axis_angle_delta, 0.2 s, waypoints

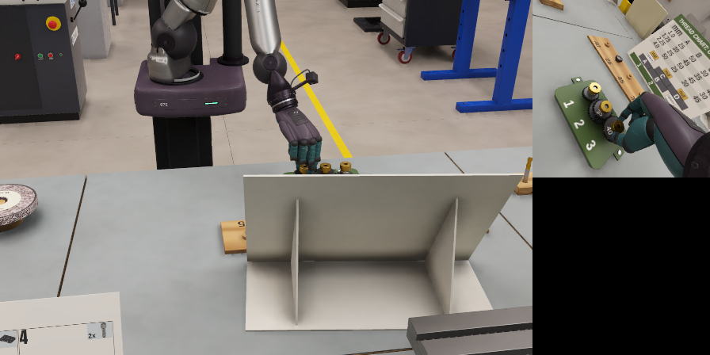R 405 292 60, 0 0 -100, 85 52 0, 10, tips 15 28 125, 15 62 125, 7 45 69, -10 42 62, -21 41 55. Base. Camera 1657 86 699, -88 8 -47, 9 100 0

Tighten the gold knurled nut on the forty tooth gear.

position: 0.0 0.1 0.0; gripper: 1.3; thumb: 0.0 -0.4 0.0; index: 0.0 0.4 0.0; middle: 0.0 0.0 -0.1; ring: 0.0 0.0 -0.1; little: 0.0 0.0 0.0
base: 0.0 0.0 0.0
